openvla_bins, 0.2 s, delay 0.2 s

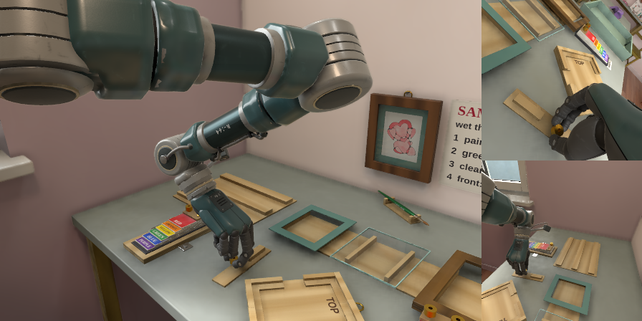R -13 184 716, 3 94 35, 81 18 -56, 10, tips 15 33 124, 24 59 125, 7 58 126, -10 41 61, -22 40 55. Base. Camera 449, -4 -94 -35

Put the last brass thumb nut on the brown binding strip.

120 107 134 127 100 118 0 128 128 128 128 128 128 128 128 128 128 128 128 128 128 128 128 128 128
